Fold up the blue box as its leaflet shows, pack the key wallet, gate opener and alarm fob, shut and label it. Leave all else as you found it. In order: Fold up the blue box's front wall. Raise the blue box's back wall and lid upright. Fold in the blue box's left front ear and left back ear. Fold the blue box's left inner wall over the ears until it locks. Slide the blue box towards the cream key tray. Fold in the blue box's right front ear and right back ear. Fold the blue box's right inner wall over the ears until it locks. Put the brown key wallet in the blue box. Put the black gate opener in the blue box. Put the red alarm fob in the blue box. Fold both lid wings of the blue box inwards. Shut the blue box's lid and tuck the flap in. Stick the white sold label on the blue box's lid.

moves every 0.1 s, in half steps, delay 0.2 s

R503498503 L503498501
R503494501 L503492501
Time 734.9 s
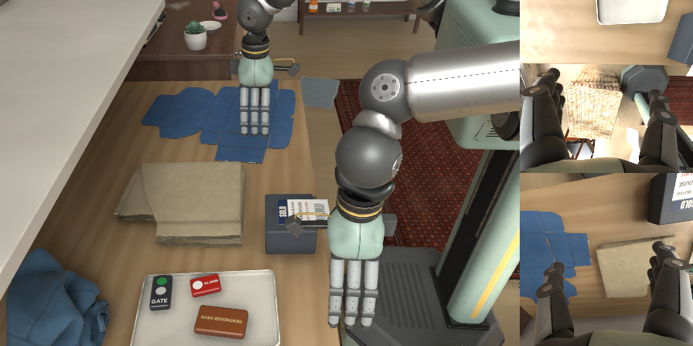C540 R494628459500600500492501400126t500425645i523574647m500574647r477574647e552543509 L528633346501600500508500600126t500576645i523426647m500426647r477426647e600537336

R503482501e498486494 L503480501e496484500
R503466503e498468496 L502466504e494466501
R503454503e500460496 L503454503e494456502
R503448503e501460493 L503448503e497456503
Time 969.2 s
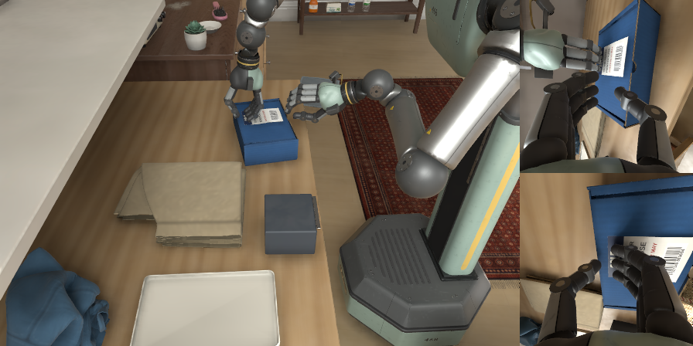C540 R484657508487599497597514519015t500483645i523516647m500515647r477516647e540553565 L521649498415546527550586510023t500521645i523480647m500480647r477480647e580632411

R535484507i500499499m500499499r500499499 L508480438498516501500
R549496514500502500500m500498499r500497498 L507480436498516501500
R550508516500502500500 L501478432500518500500
R543516514500502500500 L498478423499520498500
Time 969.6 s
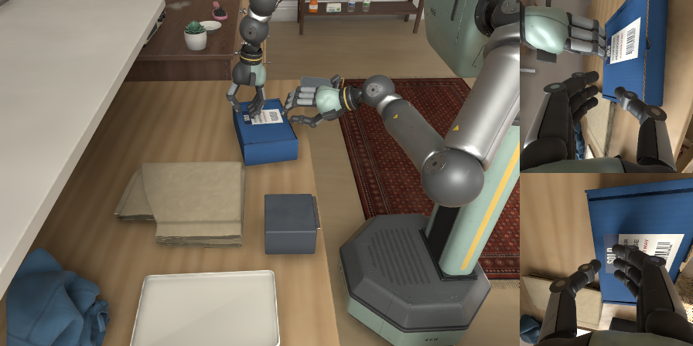C540 R488654509486599498597514519017t500483645i523517647m500517647r477518648e541549570 L518644483418545536549587504023t500521645i523480647m500480647r477480647e587605378

R525526509m500499500 L495478417499522498500
R510526502e492522460 L495476417499522498500
R505504502e495506463 L494474420500522500500
R510480504 L495476426500520500500
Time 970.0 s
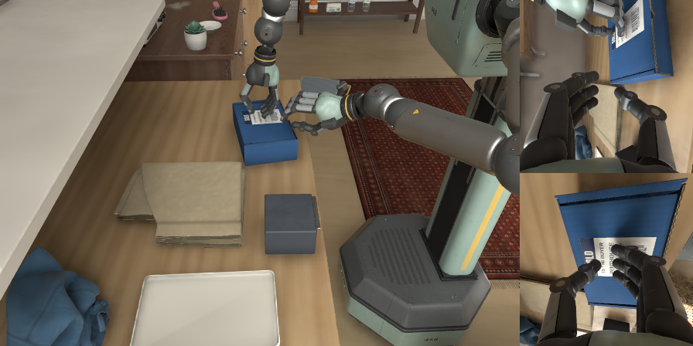C540 R495657511486599498597514517016t500483645i523516646m500516647r477516647e541550573 L517638466424545547549587496023t500521645i523480647m500480647r477480647e605584363

R528480510 L496486456
R545490513 L500496489500504500500
R544506512
R532514508
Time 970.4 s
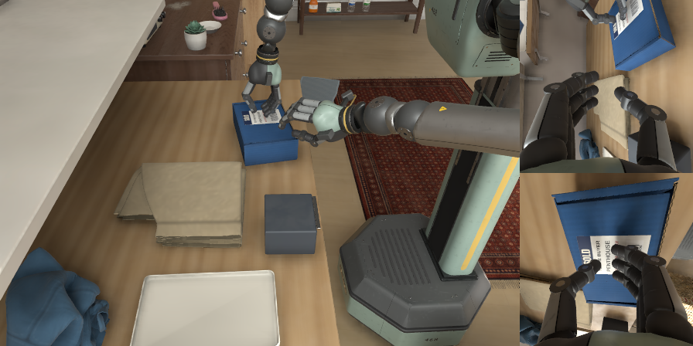C540 R499654511486599498597514518016t500483645i523516646m500516647r477516647e542547576 L516634453430545555549587491023t500521645i523480647m500480647r477480647e615576360

R518522506 L501502502
R508526503
R503520503
hold
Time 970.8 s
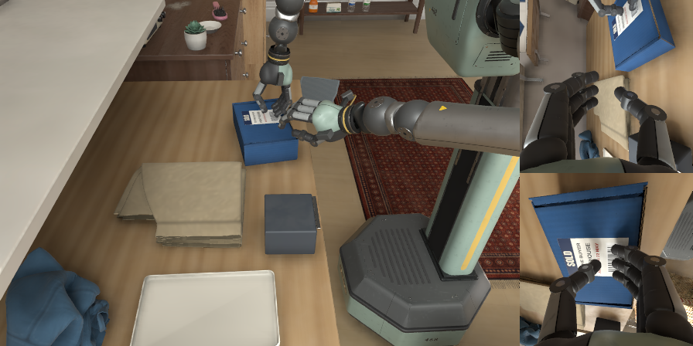C540 R504657512486599498597514517016t500483645i523516646m500516647r477516647e542548578 L516634454430545556549587491023t500521645i523480647m500480647r477480647e615576360

hold
Ri500501501r500502501 L502502504
R502504504m500502501
R502482504
R501454508t500498500i500503501m500504501r500504501
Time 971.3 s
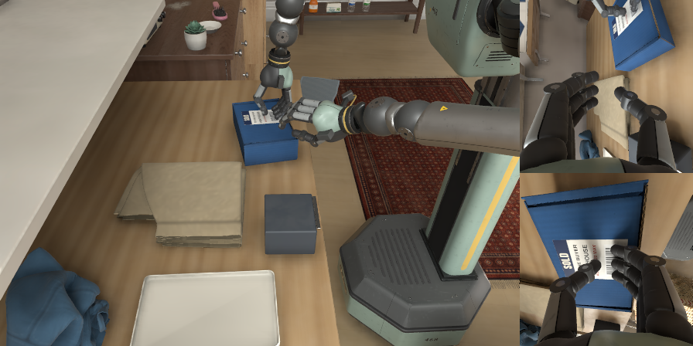C540 R504658512486599498598514517015t500483645i523515646m500515646r477515646e542549577 L516634454430545556549587491023t500521645i523480647m500480647r477480647e615576360

R495440530t500497500m500503500
R492444558t500498500i500501500m500501500r500501500
R485450578t500496500i500503500m500503500r500503500e515474526
R480452591t500499500i500501500m500501500r500501500e518474532
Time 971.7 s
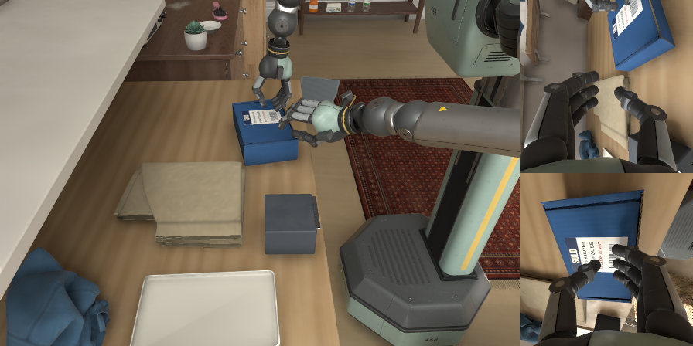C540 R503648516486599498597514517020t500481645i523518647m500518647r477518647e545543584 L516634453430545556549587491023t500521645i523480647m500480647r477480647e615576360

R481452593t500496500i500504500m500504500r500504500e518480532
R482452590t500499500i500501500m500501500r500501500e517482525
R479454589t500496500i500504500m500504500r500504500e518484521
R481456584t500493500i500507500m500506500r500506500e514484513
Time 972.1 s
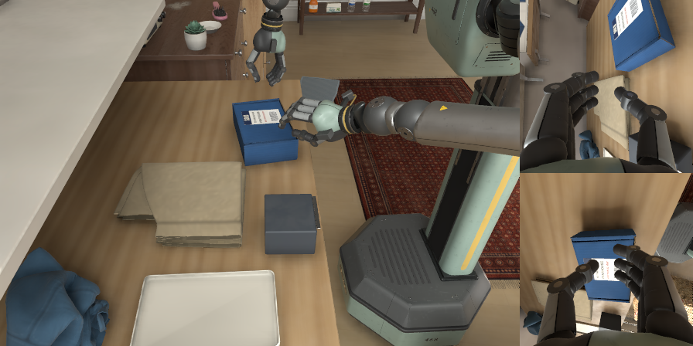C540 R498637535486599498597514517025t500479645i523520647m500521647r477520647e552536599 L516634454430545556549587491023t500521645i523480647m500480647r477480647e615576360

R490474554t500492500i500507500m500507500r500507500
Rt500494500
R502502504
hold
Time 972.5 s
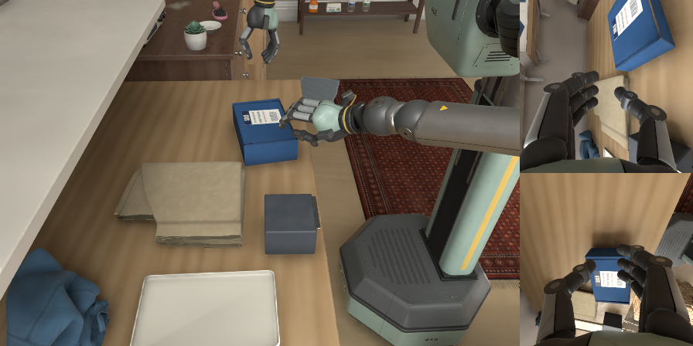C540 R495630549486599498597514517037t500472645i523526647m500526647r477526647e557534605 L516634454430545556549587491023t500521645i523480647m500480647r477480647e615576360

hold
hold
hold
hold
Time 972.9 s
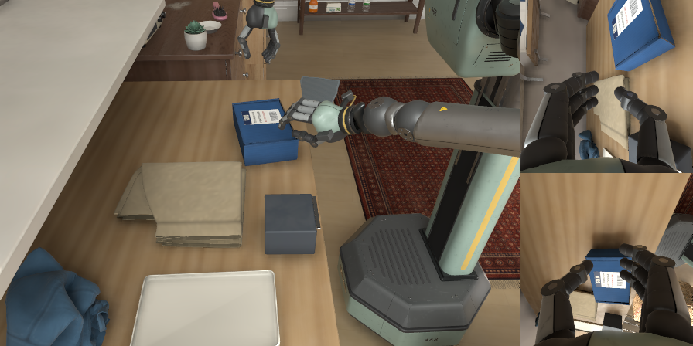C540 R495630549486599498597514518040t500470645i523527647m500528647r477528647e557534605 L516634453430545556549587491023t500521645i523480647m500480647r477480647e615576360

hold
hold
hold
hold
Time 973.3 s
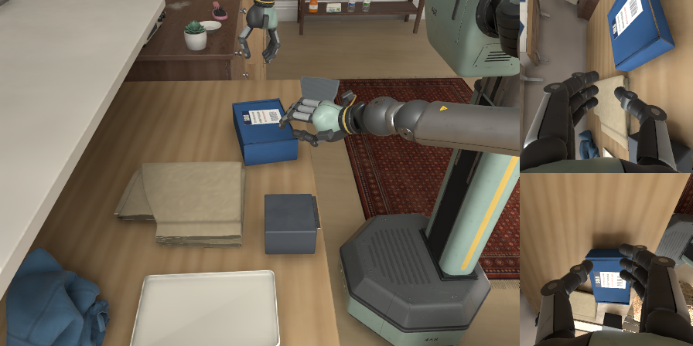C540 R495630549486599498597514517040t500470645i523528647m500528647r477528647e557534605 L516634454430545556549587491023t500521645i523480647m500480647r477480647e615576360

hold
hold
hold
hold
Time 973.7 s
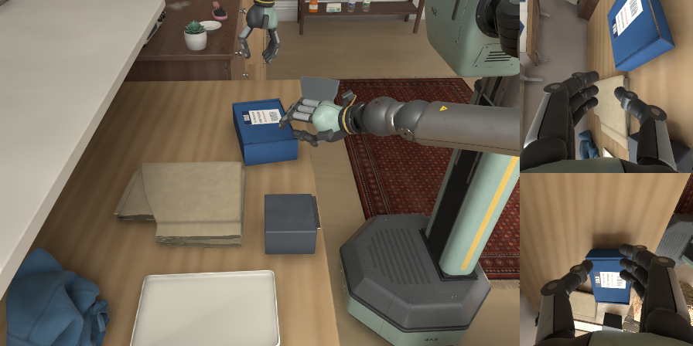C540 R495630549486599498597514517040t500470645i523528647m500528647r477528647e557534605 L516634454430545556549587491023t500521645i523480647m500480647r477480647e615576360

done
